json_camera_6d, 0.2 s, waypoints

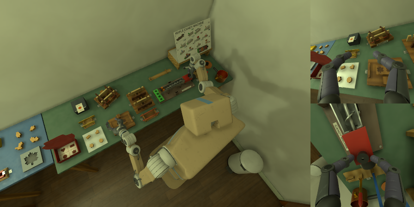R 331 -276 1470, 0 44 90, -14 -89 44, 38, tips 0 -27 145, 0 27 146. L -318 131 1120, -65 -43 62, 76 -40 52, 51, tips 0 34 145, 0 -33 146. Base. Camera 1303, 1 -45 -89
{"right": {"position": [0.331, -0.276, 1.470], "rotation": [-0.990, 0.128, -0.063, -0.143, -0.889, 0.435], "gripper": 0.038, "thumb": [0.000, -0.027, 0.145], "index": [0.000, 0.027, 0.146]}, "left": {"position": [-0.318, 0.131, 1.120], "rotation": [-0.027, -0.809, -0.588, 0.756, -0.401, 0.518], "gripper": 0.051, "thumb": [0.000, 0.034, 0.145], "index": [0.000, -0.033, 0.146]}, "base": [0.000, 0.000, 0.000]}

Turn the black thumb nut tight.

{"right": {"position": [0.331, -0.276, 1.470], "rotation": [-0.803, 0.533, -0.265, -0.596, -0.723, 0.349], "gripper": 0.038, "thumb": [0.000, -0.027, 0.145], "index": [0.000, 0.027, 0.146]}, "left": {"position": [-0.318, 0.131, 1.120], "rotation": [-0.028, -0.809, -0.587, 0.756, -0.401, 0.517], "gripper": 0.051, "thumb": [0.000, 0.034, 0.145], "index": [0.000, -0.034, 0.146]}, "base": [0.000, 0.000, 0.000]}
